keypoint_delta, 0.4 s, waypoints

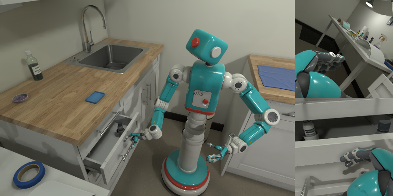R -99 757 638, -62 57 -54, -66 0 75, 53, tips 10 -1 82, 16 62 83, 4 63 83, -7 27 43, -14 26 39. L 281 659 519, -97 0 25, 25 -1 97, 63, tips 10 8 81, 14 -69 82, 3 -70 83, -8 -70 80, -19 -69 68. Camera 1451, 0 58 82, 100 0 0

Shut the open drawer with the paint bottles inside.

R452499516493500501493500515i500503499m500507498r500500499l500500500 L500500500500500500500500500
